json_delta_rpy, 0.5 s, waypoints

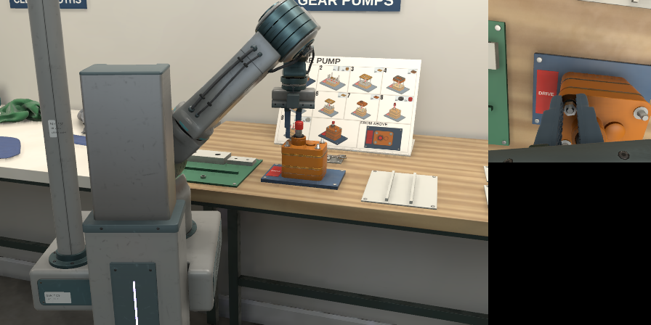R 379 -312 104, 0 1 -100, -11 -99 -1, 14. Camera -1068 -212 492, 95 2 -31, 2 -100 -1

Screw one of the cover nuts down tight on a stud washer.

{"arm": {"position": {"x": -0.2, "y": -3.2, "z": 0.8}, "rotation": {"roll": -0.2, "pitch": -0.1, "yaw": -30.6}, "grip": 0.00}}
